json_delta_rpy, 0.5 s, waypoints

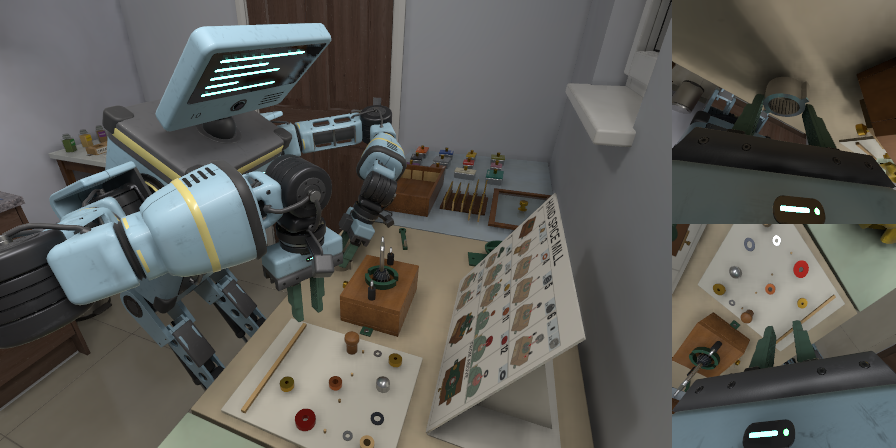R 466 -252 182, 0 0 -100, -50 -87 0, 25. L 363 112 31, -39 -27 -88, 57 -82 0, 55. Base. Camera 704 -645 577, -37 80 -48, 91 41 -3

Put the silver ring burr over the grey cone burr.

{"left": {"position": {"x": 0.0, "y": 0.0, "z": 19.9}, "rotation": {"roll": 0.0, "pitch": 0.0, "yaw": 0.1}, "grip": 0.39}}
